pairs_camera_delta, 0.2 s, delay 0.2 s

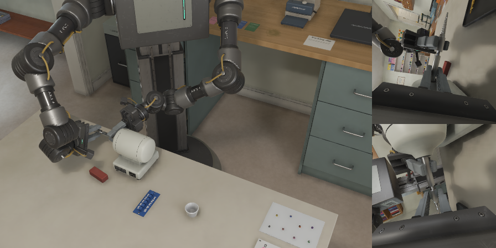R -324 26 1480, 46 -24 85, -16 92 35, 21. L -265 44 1460, -69 60 -41, 12 64 76, 14. Base. Camera 1876, -3 -75 -66

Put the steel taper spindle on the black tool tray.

R: position x=+0 y=+1 z=+1 rotation rx=+0.0 ry=-0.1 rz=+0.0 grip=-21 | L: position x=+0 y=+0 z=+0 grip=-13 | base forward=+0 left=+0 turn_left=+0.0
